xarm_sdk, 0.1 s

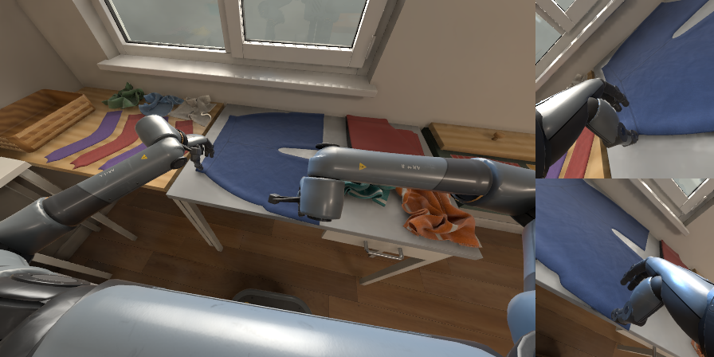R 411 -56 825, -1 0 -100, 99 -11 -1, 50, tips 17 13 123, 27 80 125, 6 80 124, -16 81 121. L 542 303 824, 0 0 -100, -99 11 0, 50, tips 17 -13 123, 27 -80 125, 6 -80 124, -16 -80 121. Base. Head 8 52. Camera 124 11 1297, 61 9 -79, 14 -99 0
right.set_servo_cartesian([410.6, -55.9, 825.4, -179.6, -0.2, 83.5])
right.set_gripper_position(443)
right.move_thumb(17.0, 13.3, 123.5)
right.move_index(26.6, 79.9, 124.6)
right.move_middle(5.6, 79.9, 124.4)
right.move_ring(-15.6, 80.5, 121.2)
left.set_servo_cartesian([541.9, 302.6, 824.2, -180.0, -0.3, -96.5])
left.set_gripper_position(444)
left.move_thumb(17.0, -13.4, 123.5)
left.move_index(26.6, -79.9, 124.6)
left.move_middle(5.6, -80.2, 124.4)
left.move_ring(-15.6, -80.4, 121.1)
base.move(0.0, 0.0, 0.0)
head.move(8.1, 52.0)

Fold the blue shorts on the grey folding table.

right.set_servo_cartesian([413.1, -56.1, 801.1, -179.7, -0.3, 83.5])
right.set_gripper_position(444)
right.move_thumb(17.1, 13.2, 123.5)
right.move_index(26.5, 80.2, 124.3)
right.move_middle(5.6, 79.9, 124.1)
right.move_ring(-15.9, 80.3, 121.1)
left.set_servo_cartesian([541.0, 302.6, 800.1, -180.2, -0.3, -96.5])
left.set_gripper_position(445)
left.move_thumb(17.1, -13.3, 123.5)
left.move_index(26.5, -80.2, 124.3)
left.move_middle(5.6, -80.0, 124.1)
left.move_ring(-15.8, -80.2, 121.1)
